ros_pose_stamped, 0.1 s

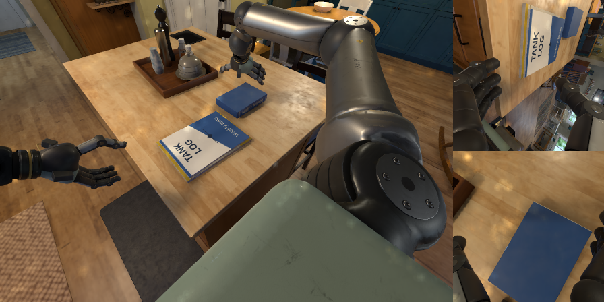R 645 -639 113, 36 -48 -80, -83 -56 -4, 126, tips 0 -95 131, 23 94 134, 0 94 134, -23 94 134. L 530 -30 141, -1 -79 -62, -1 -62 79, 79, tips 0 49 145, 23 -48 147, 0 -47 146, -23 -48 147. Camera 112 -53 541, 46 -43 -78, -68 -74 0
right_pose: {position: {x: 0.6448, y: -0.6385, z: 0.1126}, orientation: {x: 0.835, y: -0.451, z: 0.287, w: 0.130}}
right_gripper: {position: 0.1261}
right_thumb: {thumb_x: 0.0000, thumb_y: -0.0948, thumb_z: 0.1315}
right_index: {index_x: 0.0230, index_y: 0.0939, index_z: 0.1336}
right_middle: {middle_x: 0.0000, middle_y: 0.0939, middle_z: 0.1336}
right_ring: {ring_x: -0.0230, ring_y: 0.0944, ring_z: 0.1335}
left_pose: {position: {x: 0.5303, y: -0.0297, z: 0.1413}, orientation: {x: 0.899, y: -0.007, z: -0.002, w: 0.437}}
left_gripper: {position: 0.0789}
left_thumb: {thumb_x: 0.0000, thumb_y: 0.0491, thumb_z: 0.1448}
left_index: {index_x: 0.0230, index_y: -0.0476, index_z: 0.1470}
left_middle: {middle_x: 0.0000, middle_y: -0.0475, middle_z: 0.1465}
left_ring: {ring_x: -0.0230, ring_y: -0.0476, ring_z: 0.1469}

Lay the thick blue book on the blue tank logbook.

right_pose: {position: {x: 0.6362, y: -0.6256, z: 0.1115}, orientation: {x: 0.809, y: -0.522, z: 0.241, w: 0.121}}
right_thumb: {thumb_x: 0.0000, thumb_y: -0.0953, thumb_z: 0.1310}
right_index: {index_x: 0.0230, index_y: 0.0938, index_z: 0.1336}
right_middle: {middle_x: 0.0000, middle_y: 0.0938, middle_z: 0.1336}
right_ring: {ring_x: -0.0230, ring_y: 0.0947, ring_z: 0.1333}
left_pose: {position: {x: 0.5304, y: -0.0298, z: 0.1412}, orientation: {x: 0.899, y: -0.007, z: -0.002, w: 0.437}}
left_gripper: {position: 0.0796}
left_thumb: {thumb_x: 0.0000, thumb_y: 0.0496, thumb_z: 0.1448}
left_index: {index_x: 0.0230, index_y: -0.0479, index_z: 0.1469}
left_middle: {middle_x: 0.0000, middle_y: -0.0479, middle_z: 0.1465}
left_ring: {ring_x: -0.0230, ring_y: -0.0480, ring_z: 0.1469}
